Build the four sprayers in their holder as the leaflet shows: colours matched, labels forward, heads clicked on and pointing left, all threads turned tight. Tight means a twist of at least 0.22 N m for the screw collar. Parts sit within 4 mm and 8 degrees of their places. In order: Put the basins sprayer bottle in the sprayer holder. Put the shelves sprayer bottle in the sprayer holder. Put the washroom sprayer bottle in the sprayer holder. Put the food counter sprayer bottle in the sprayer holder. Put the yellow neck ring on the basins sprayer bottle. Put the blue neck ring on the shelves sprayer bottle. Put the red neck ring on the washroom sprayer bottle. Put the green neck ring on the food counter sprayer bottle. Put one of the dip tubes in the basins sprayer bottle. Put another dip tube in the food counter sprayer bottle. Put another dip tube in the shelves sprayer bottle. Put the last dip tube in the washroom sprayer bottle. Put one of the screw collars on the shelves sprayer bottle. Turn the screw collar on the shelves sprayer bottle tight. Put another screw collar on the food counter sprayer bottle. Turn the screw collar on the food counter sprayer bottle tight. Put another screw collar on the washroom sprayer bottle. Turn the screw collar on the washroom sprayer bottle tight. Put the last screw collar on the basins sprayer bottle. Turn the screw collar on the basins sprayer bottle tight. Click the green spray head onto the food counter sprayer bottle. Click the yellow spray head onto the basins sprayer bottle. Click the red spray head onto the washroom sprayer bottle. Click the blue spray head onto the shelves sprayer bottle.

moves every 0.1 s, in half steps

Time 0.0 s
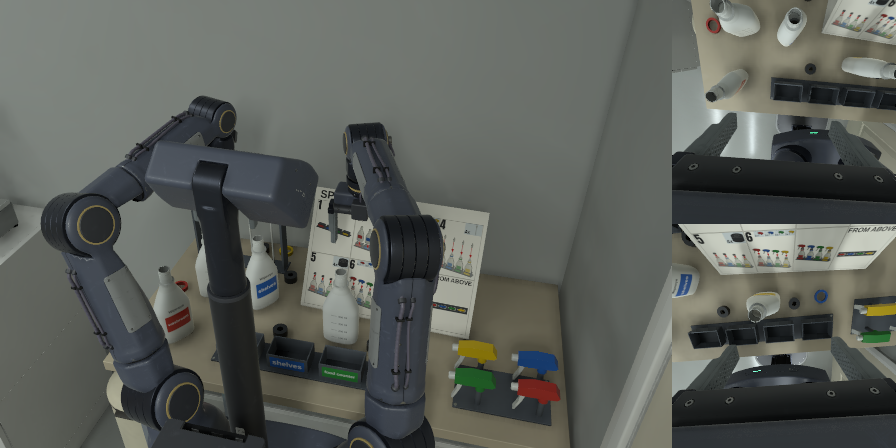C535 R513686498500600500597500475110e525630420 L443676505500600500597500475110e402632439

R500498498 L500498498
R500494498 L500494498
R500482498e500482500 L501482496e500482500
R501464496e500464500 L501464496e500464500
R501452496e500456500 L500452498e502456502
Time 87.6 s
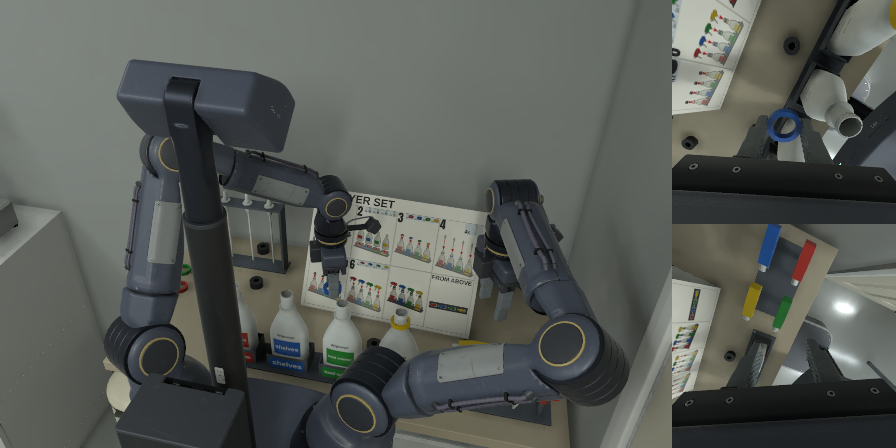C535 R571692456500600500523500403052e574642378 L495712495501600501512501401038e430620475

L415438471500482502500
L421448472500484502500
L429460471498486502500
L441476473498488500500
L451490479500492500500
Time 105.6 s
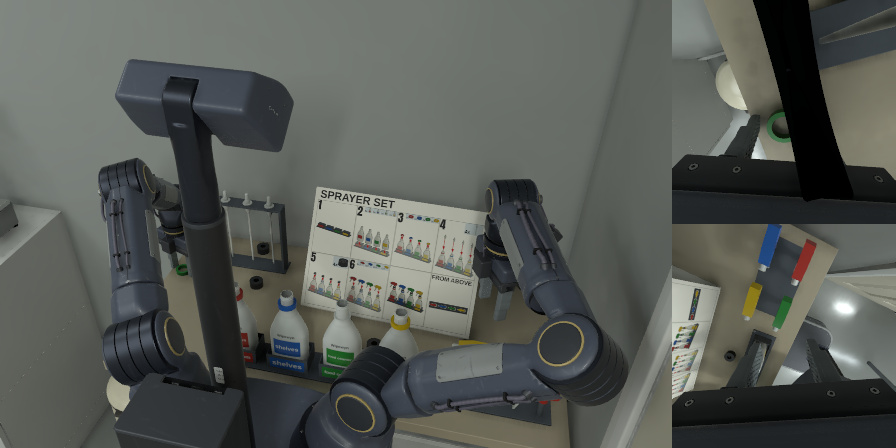C535 R571691456500600500523500403052e574642378 L396760569499600500583501444056e396655506

L498498498
L498498498500500500460
L500500498500500500490
L501492496500502500490
L503476494500502498490
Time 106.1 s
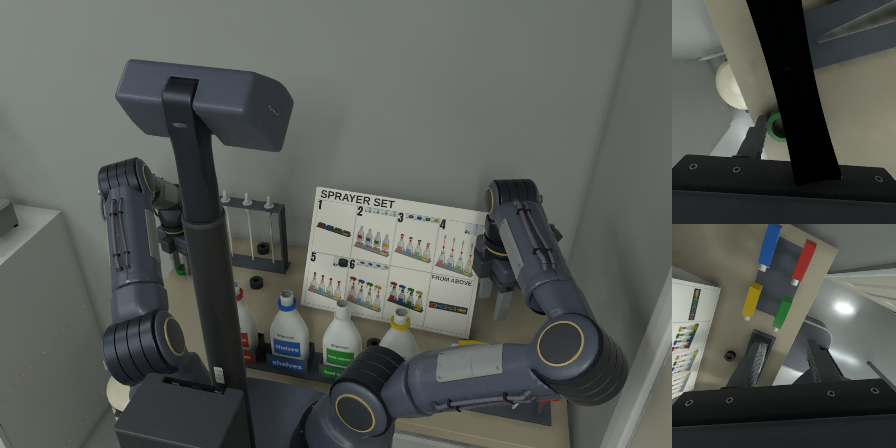C535 R571691456500600500523500403052e574642378 L396759569499600500582500443039e396654506

L511460479
L525450457500502500500
L540446437500506502500
L554446423498508500500
L561448418498510500500
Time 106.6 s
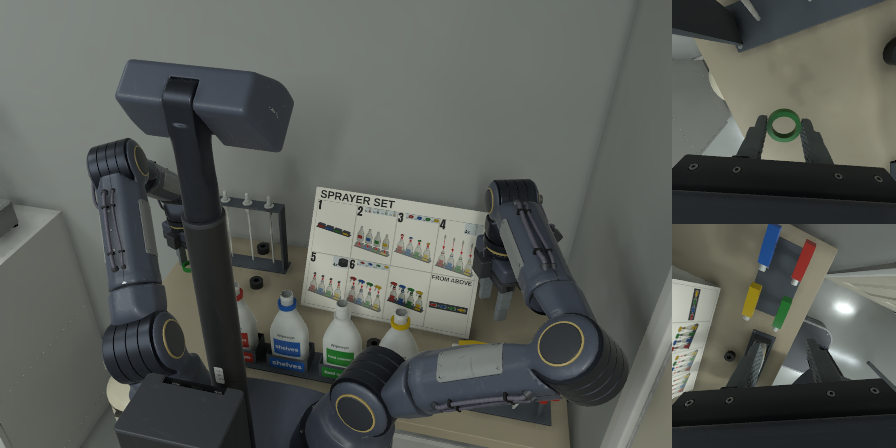C535 R571692456500600500523500403052e574642378 L406745554500600500580500439039e398639496

L568450421498510500500
L576450422498510500500
L579454429500512500500
L585454432500512500500
L586456436498512500500
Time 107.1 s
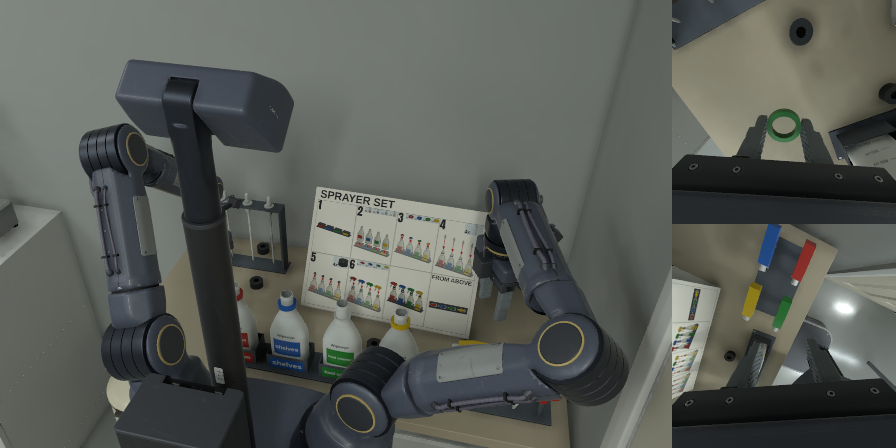C535 R571692456500600500523500403052e574642378 L428732534499600500573501431039e403624481

L590454438498512500500
L588456440498512500500
L590456440500514498500
L590458438500514498500
L588458436500512500500
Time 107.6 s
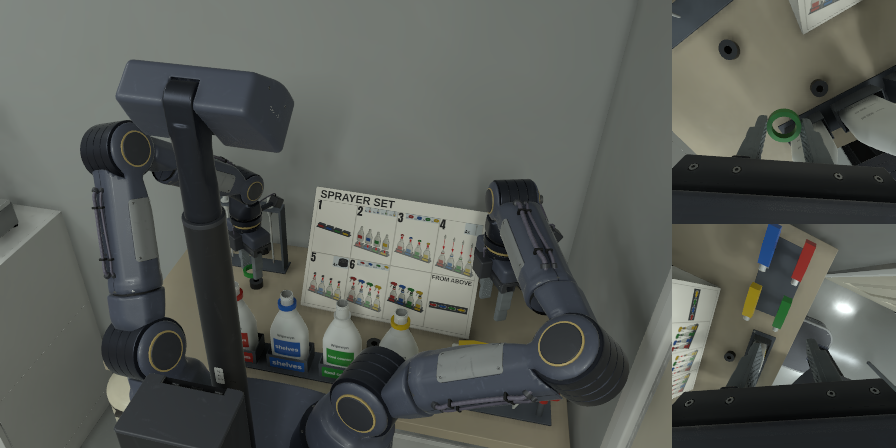C535 R571692456500600500523500403052e574642378 L454721518500600500564500423039e409618472

L589458434498512500500
L587458434498512500500
L585458434500512500500
L585458430500512500500
L583460429498512498500
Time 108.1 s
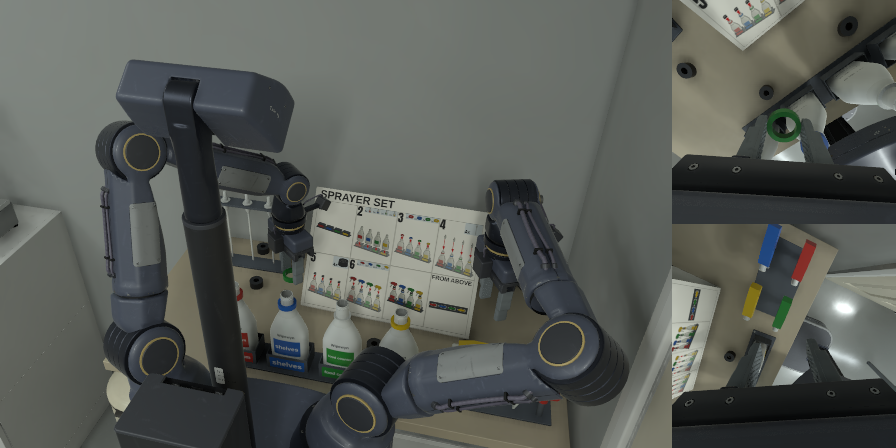C535 R571692456500600500523500403052e574642378 L478709500499600500554501416039e417615467

L579464431498512498500
L572466434500512500500
L566472437500510500500
L557480446500508498500
L547488452500508498500
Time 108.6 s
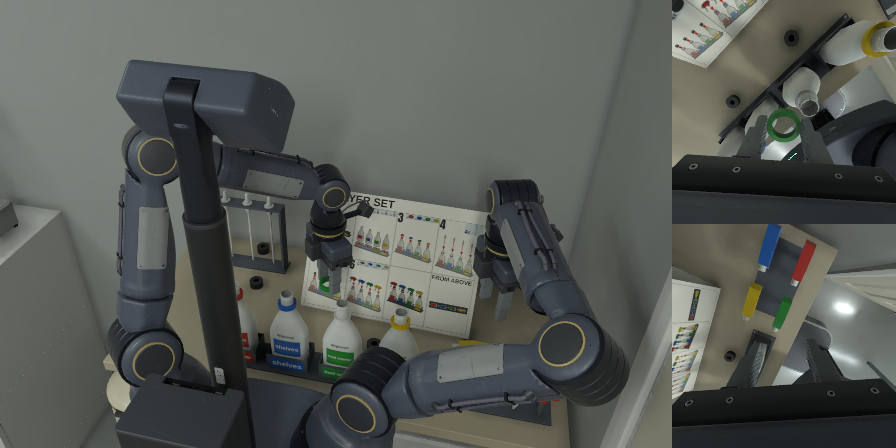C535 R571692456500600500523500403052e574642378 L497702484500600500546500411039e426614464

L538494461500506500500
L526504472500504500500
L516512484
L505512493
hold
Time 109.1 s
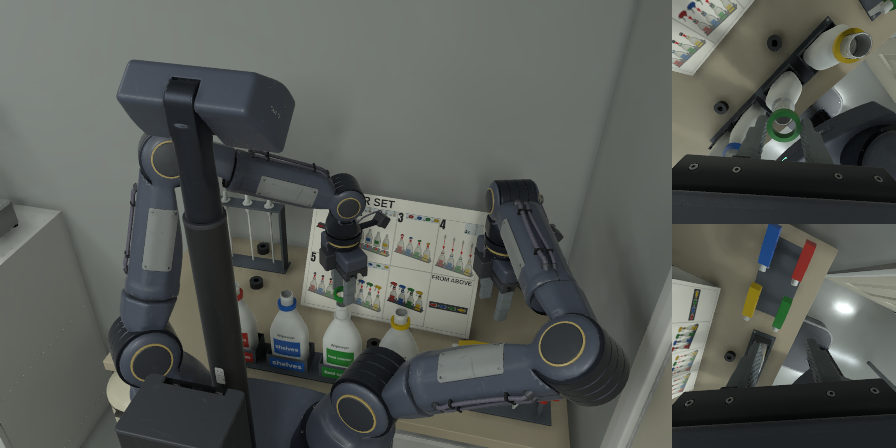C535 R571692456500600500523500403052e574642378 L503704479499600500544500410039e432615464

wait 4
L496500499
hold
hold
hold
L496510499
L496522499
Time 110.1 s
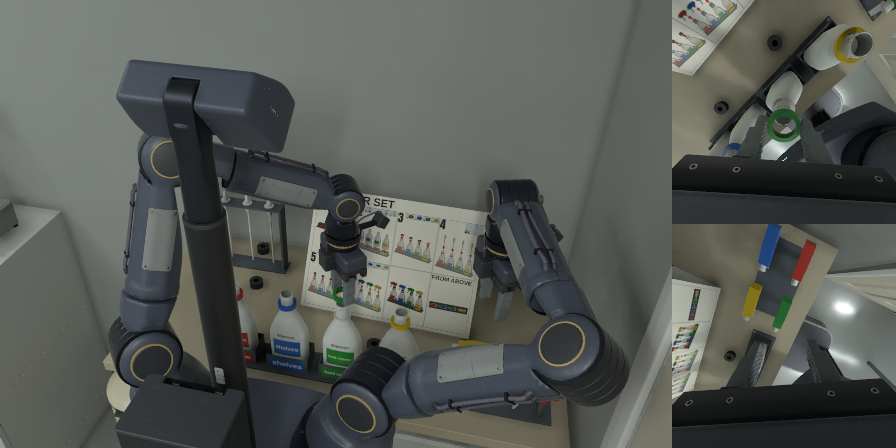C535 R571692456500600500523500403052e574642378 L503705479500600500544500410039e432615464

L498524500
L498520500
L496522497
L496526497
L498526500
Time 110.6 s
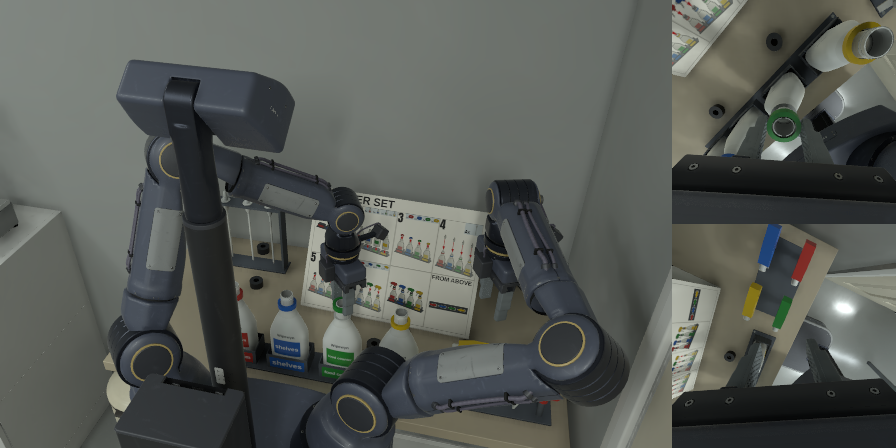C535 R571692456500600500523500403052e574642378 L503712479500600500544500410039e435617465

L496524499
L496518497
L498512498
hold
hold
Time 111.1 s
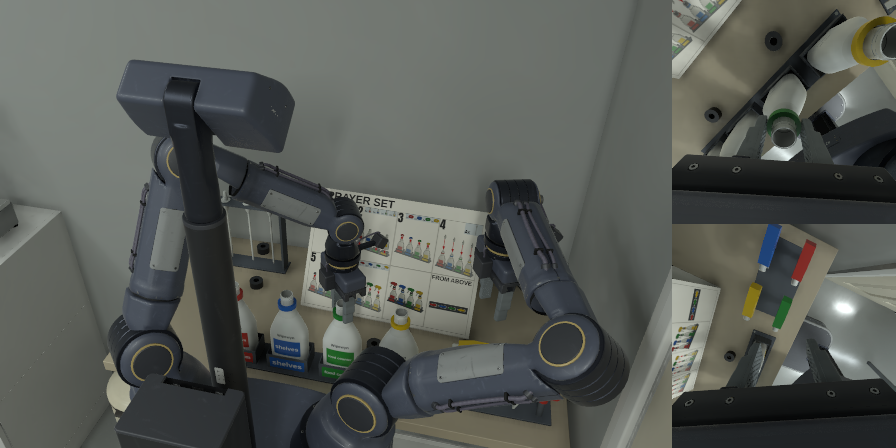C535 R571692456500600500523500403052e574642378 L503716479500600500544500410039e437618466

hold
L496498499500500500515
hold
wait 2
L498500498
hold
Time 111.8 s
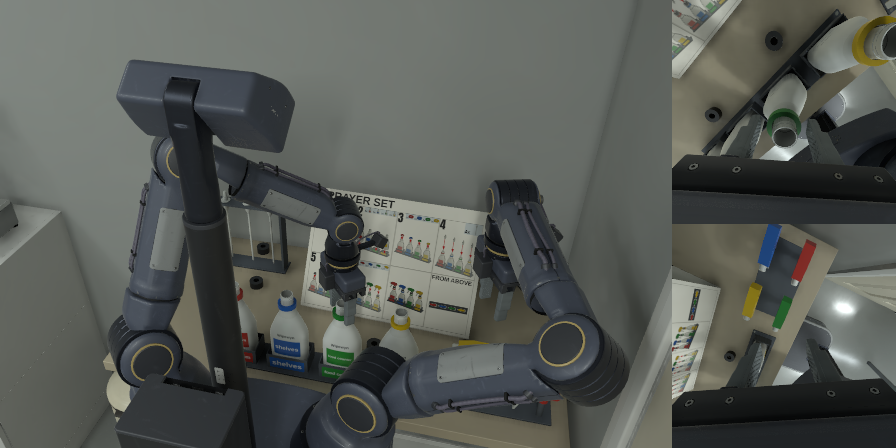C535 R571692456500600500523500403052e574642378 L503716479499600500544500410054e437618467

L498488498
L498472498
L496454499
L495440503
L487444518501498496500
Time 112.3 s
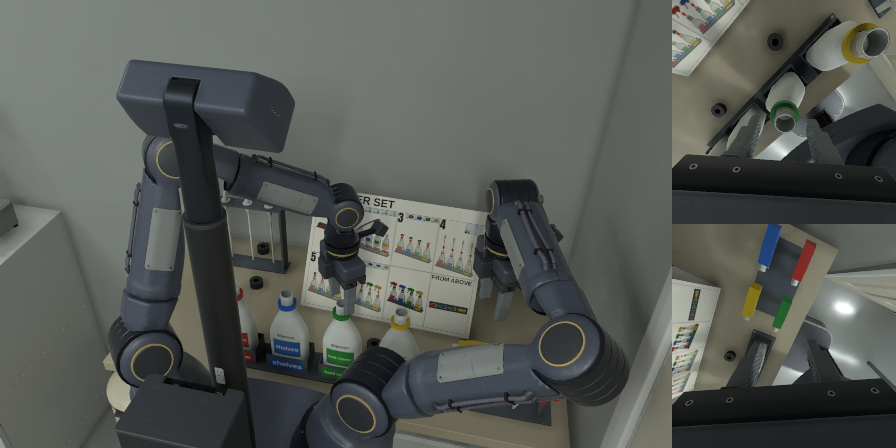C535 R571692456500600500523500403052e574642378 L502707479500600500544500410054e433616465

L476458541503496492500
L460472567505492491500
L448480589506490487500
L443486601508488485500
L438486608511488483500
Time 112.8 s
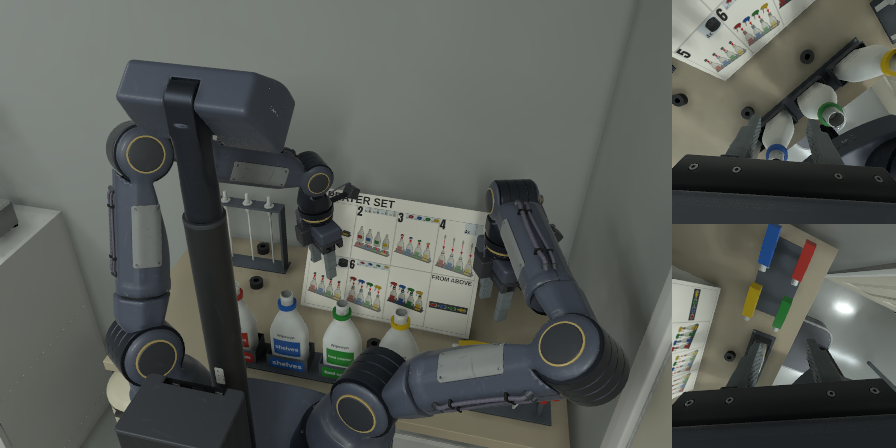C535 R571692456500600500523500403052e574642378 L492700499510599506551500414054e419614465

L438488608511488483500
L437488610511488483500
L440490608510488485500
L440490608512488486500
L439492610512486486500
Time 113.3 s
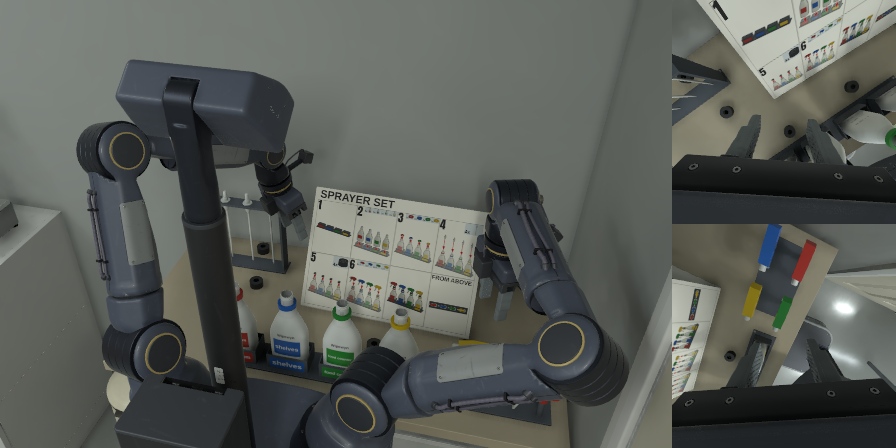C535 R571692456500600500523500403052e574642378 L475697529523596517560500420054e409616467

L437492612512486486500
L437494610512488486500
L440494608514488486500
L444498605514488486500
L454504592512490488500
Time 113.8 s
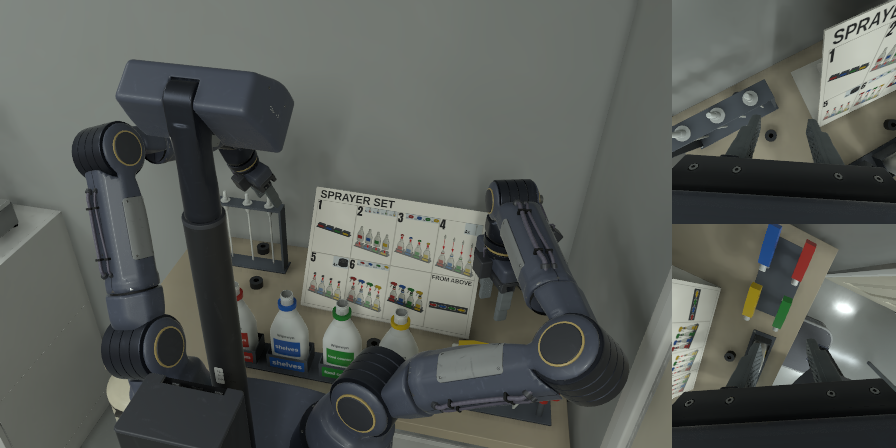C535 R571692456500600500523500403052e574642378 L459696560533589531569500427054e404621476

L472512569507492491500
L487518545
L498516524504498499500
L501506508
hold
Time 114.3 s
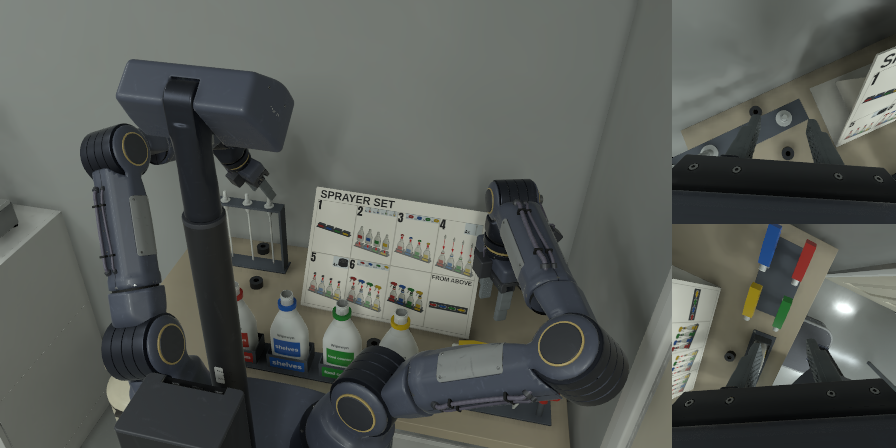C535 R571692456500600500523500403052e574642378 L455700572535587536572500430054e403625482

hold
hold
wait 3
L501498496
hold
L498498498
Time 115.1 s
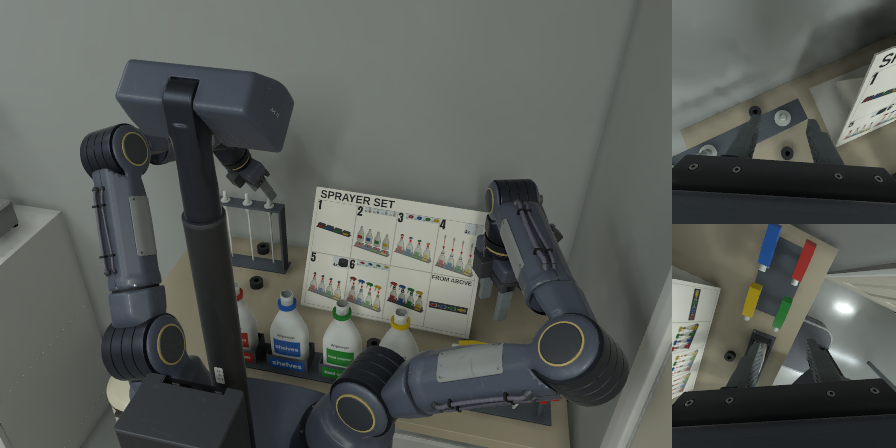C535 R571692456500600500523500403052e574642378 L455699571535587536572500430054e404625482

hold
L498502500
L503512505
L509524509
L510530512
L511528510
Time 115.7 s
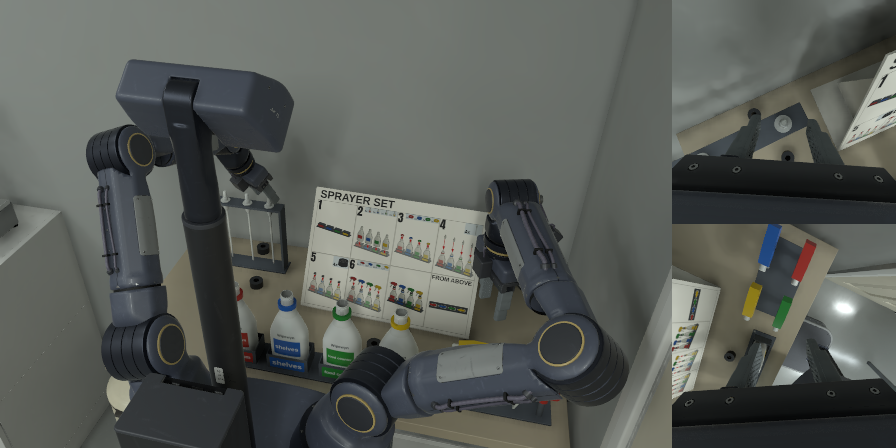C535 R571692456500600500523500403052e574642378 L457704573535587536572500430054e405627485

L505516505
hold
hold
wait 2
L498498500500500500460
L498498500500500500460
